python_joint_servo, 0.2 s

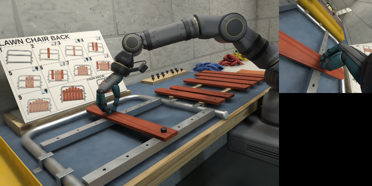R joints -46 41 7 60 15 47 -32, 400 494 54, 0 0 -100, 26 97 0, 7, tips 12 29 104, 20 47 105, 5 50 105. Torso joints 425. Base. Camera -169 863 289, 73 -63 -27, -67 -73 -10
arm.servo_j([-0.803, 0.707, 0.119, 1.042, 0.255, 0.821, -0.558])
arm.gripper.move(0.007)
arm.move_thumb(0.012, 0.029, 0.104)
arm.move_index(0.020, 0.047, 0.105)
arm.move_middle(0.005, 0.050, 0.105)
torso.move(0.425)
base.move(0.000, 0.000, 0.000)

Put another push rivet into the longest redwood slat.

arm.gripper.move(0.000)
arm.move_thumb(0.012, 0.031, 0.103)
arm.move_index(0.020, 0.046, 0.104)
arm.move_middle(0.005, 0.048, 0.104)
